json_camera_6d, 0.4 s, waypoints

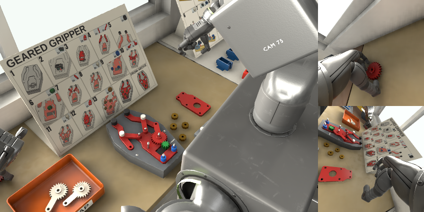R 111 -166 923, -2 69 72, -98 15 -16, 32, tips 13 9 92, 13 70 92, 5 36 62, -9 34 55, -18 33 50. L -442 194 773, -1 69 72, 99 10 -8, 35, tips 13 -7 93, 12 -72 94, 5 -37 62, -8 -34 55, -18 -33 49. Base. Camera 701, 1 -69 -72
{"right": {"position": [0.111, -0.166, 0.923], "rotation": [0.221, 0.707, -0.672, -0.975, 0.150, -0.164], "gripper": 0.032, "thumb": [0.013, 0.009, 0.092], "index": [0.013, 0.070, 0.092], "middle": [0.005, 0.036, 0.062], "ring": [-0.009, 0.034, 0.055], "little": [-0.018, 0.033, 0.050]}, "left": {"position": [-0.442, 0.194, 0.773], "rotation": [0.124, -0.716, 0.687, 0.992, 0.096, -0.079], "gripper": 0.035, "thumb": [0.013, -0.007, 0.093], "index": [0.012, -0.072, 0.094], "middle": [0.005, -0.037, 0.062], "ring": [-0.008, -0.034, 0.055], "little": [-0.018, -0.033, 0.049]}, "base": [0.000, 0.000, 0.000]}

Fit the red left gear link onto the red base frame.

{"right": {"position": [0.111, -0.166, 0.923], "rotation": [0.221, 0.707, -0.672, -0.975, 0.150, -0.164], "gripper": 0.032, "thumb": [0.013, 0.009, 0.092], "index": [0.013, 0.071, 0.092], "middle": [0.005, 0.037, 0.061], "ring": [-0.009, 0.034, 0.055], "little": [-0.017, 0.033, 0.049]}, "left": {"position": [-0.441, 0.199, 0.778], "rotation": [0.116, -0.717, 0.687, 0.993, 0.091, -0.073], "gripper": 0.036, "thumb": [0.013, -0.007, 0.093], "index": [0.012, -0.073, 0.094], "middle": [0.005, -0.037, 0.063], "ring": [-0.008, -0.034, 0.056], "little": [-0.018, -0.033, 0.048]}, "base": [0.001, 0.000, 0.000]}
